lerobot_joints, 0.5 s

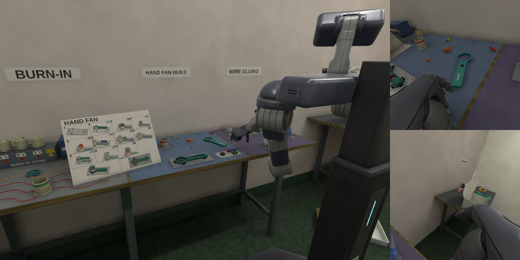R joints 96 74 -44 128 44 -105 75, 355 -492 333, 50 -14 -85, 26 -91 31, 96, tips 15 -12 123, 21 106 124, 4 106 125, -13 107 122, -28 104 102. L joints -61 35 33 87 -51 -84 80, 539 -7 62, 34 -25 -91, -61 -79 0, 56, tips 15 2 125, 15 -95 126, 6 -44 74, -10 -40 66, -22 -39 59. Torso joints 536. Base. Camera -427 741 533, 86 -39 -32, -41 -91 1
{"right_j1.pos": 96.4, "right_j2.pos": 74.5, "right_j3.pos": -44.2, "right_j4.pos": 127.5, "right_j5.pos": 44.1, "right_j6.pos": -105.3, "right_j7.pos": 75.1, "right_grip.pos": 100, "right_thumb_x.pos": 14.9, "right_thumb_y.pos": -12.0, "right_thumb_z.pos": 123.1, "right_index_x.pos": 21.1, "right_index_y.pos": 105.6, "right_index_z.pos": 124.2, "right_middle_x.pos": 3.9, "right_middle_y.pos": 106.3, "right_middle_z.pos": 125.3, "right_ring_x.pos": -12.6, "right_ring_y.pos": 106.7, "right_ring_z.pos": 121.6, "right_little_x.pos": -28.1, "right_little_y.pos": 104.4, "right_little_z.pos": 102.2, "left_j1.pos": -61.2, "left_j2.pos": 34.7, "left_j3.pos": 33.0, "left_j4.pos": 86.8, "left_j5.pos": -51.0, "left_j6.pos": -83.7, "left_j7.pos": 79.6, "left_grip.pos": 59, "left_thumb_x.pos": 14.7, "left_thumb_y.pos": 2.0, "left_thumb_z.pos": 124.6, "left_index_x.pos": 15.0, "left_index_y.pos": -95.2, "left_index_z.pos": 125.5, "left_middle_x.pos": 6.4, "left_middle_y.pos": -43.5, "left_middle_z.pos": 74.1, "left_ring_x.pos": -9.6, "left_ring_y.pos": -39.9, "left_ring_z.pos": 66.0, "left_little_x.pos": -21.5, "left_little_y.pos": -39.1, "left_little_z.pos": 59.2, "t1.pos": 535.6, "forward.pos": 0.0, "left.pos": 0.0, "turn_left.pos": 0.0}

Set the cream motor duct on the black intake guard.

{"right_j1.pos": 96.5, "right_j2.pos": 74.4, "right_j3.pos": -44.2, "right_j4.pos": 127.5, "right_j5.pos": 44.1, "right_j6.pos": -105.2, "right_j7.pos": 75.0, "right_grip.pos": 100, "right_thumb_x.pos": 14.9, "right_thumb_y.pos": -12.0, "right_thumb_z.pos": 123.1, "right_index_x.pos": 21.1, "right_index_y.pos": 105.6, "right_index_z.pos": 124.2, "right_middle_x.pos": 3.9, "right_middle_y.pos": 106.3, "right_middle_z.pos": 125.3, "right_ring_x.pos": -12.6, "right_ring_y.pos": 106.7, "right_ring_z.pos": 121.6, "right_little_x.pos": -28.2, "right_little_y.pos": 104.3, "right_little_z.pos": 102.2, "left_j1.pos": -62.4, "left_j2.pos": 38.3, "left_j3.pos": 31.4, "left_j4.pos": 85.0, "left_j5.pos": -53.9, "left_j6.pos": -86.9, "left_j7.pos": 81.4, "left_grip.pos": 59, "left_thumb_x.pos": 14.6, "left_thumb_y.pos": 2.2, "left_thumb_z.pos": 124.6, "left_index_x.pos": 15.1, "left_index_y.pos": -95.4, "left_index_z.pos": 125.5, "left_middle_x.pos": 6.4, "left_middle_y.pos": -43.5, "left_middle_z.pos": 74.2, "left_ring_x.pos": -9.6, "left_ring_y.pos": -39.9, "left_ring_z.pos": 66.1, "left_little_x.pos": -21.1, "left_little_y.pos": -39.4, "left_little_z.pos": 58.4, "t1.pos": 535.6, "forward.pos": 0.0, "left.pos": 0.0, "turn_left.pos": 0.0}
